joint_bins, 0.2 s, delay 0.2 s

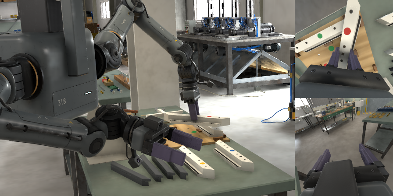R joints 90 60 -119 137 37 -73 68, 536 -202 257, 97 0 -26, 0 -100 0, 94. L joints 18 125 -67 107 -31 19 -81, 215 675 101, 13 2 -99, 11 -99 0, 29. Torso joints 449. Base. Camera 896 -1079 575, -45 87 -20, 89 45 -6

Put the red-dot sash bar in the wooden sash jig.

128 128 128 128 128 128 128 255 139 132 102 119 139 132 141 0 128 128 128 128
